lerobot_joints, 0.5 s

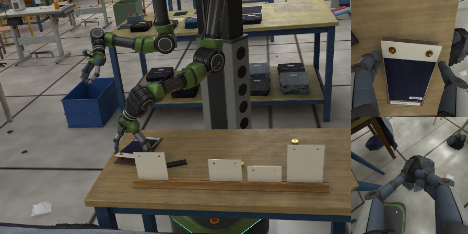R joints 44 -9 115 58 -107 43, 453 -356 1033, 67 6 -74, 9 -100 0, 24, tips 0 -21 145, 12 20 147, -12 20 147. L joints -1 8 81 33 -66 111, 573 171 891, 10 7 -99, 50 -86 -1, 124, tips 0 71 145, 12 -70 147, -12 -70 147. Torso joints 779. Base. Camera 1219 1368 1670, -53 -73 -44, -77 63 -12
{"right_j1.pos": 43.8, "right_j2.pos": -9.3, "right_j3.pos": 114.6, "right_j4.pos": 57.9, "right_j5.pos": -107.1, "right_j6.pos": 42.7, "right_grip.pos": 19, "right_thumb_x.pos": 0.0, "right_thumb_y.pos": -21.1, "right_thumb_z.pos": 145.4, "right_index_x.pos": 11.5, "right_index_y.pos": 20.0, "right_index_z.pos": 147.0, "right_middle_x.pos": -11.5, "right_middle_y.pos": 20.0, "right_middle_z.pos": 147.0, "left_j1.pos": -0.6, "left_j2.pos": 8.4, "left_j3.pos": 81.1, "left_j4.pos": 32.9, "left_j5.pos": -65.6, "left_j6.pos": 110.8, "left_grip.pos": 99, "left_thumb_x.pos": 0.0, "left_thumb_y.pos": 71.2, "left_thumb_z.pos": 145.5, "left_index_x.pos": 11.5, "left_index_y.pos": -70.1, "left_index_z.pos": 146.9, "left_middle_x.pos": -11.5, "left_middle_y.pos": -70.3, "left_middle_z.pos": 146.8, "t1.pos": 779.1, "forward.pos": 0.0, "left.pos": 0.0, "turn_left.pos": 0.0}

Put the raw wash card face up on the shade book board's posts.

{"right_j1.pos": 43.8, "right_j2.pos": -9.3, "right_j3.pos": 114.6, "right_j4.pos": 57.9, "right_j5.pos": -107.1, "right_j6.pos": 42.7, "right_grip.pos": 19, "right_thumb_x.pos": 0.0, "right_thumb_y.pos": -21.4, "right_thumb_z.pos": 145.5, "right_index_x.pos": 11.5, "right_index_y.pos": 19.9, "right_index_z.pos": 147.0, "right_middle_x.pos": -11.5, "right_middle_y.pos": 19.9, "right_middle_z.pos": 147.0, "left_j1.pos": -0.9, "left_j2.pos": 7.5, "left_j3.pos": 82.7, "left_j4.pos": 32.4, "left_j5.pos": -65.0, "left_j6.pos": 110.6, "left_grip.pos": 87, "left_thumb_x.pos": 0.0, "left_thumb_y.pos": 63.0, "left_thumb_z.pos": 145.7, "left_index_x.pos": 11.5, "left_index_y.pos": -63.5, "left_index_z.pos": 147.1, "left_middle_x.pos": -11.5, "left_middle_y.pos": -63.4, "left_middle_z.pos": 147.1, "t1.pos": 779.1, "forward.pos": 0.2, "left.pos": -0.2, "turn_left.pos": 0.0}
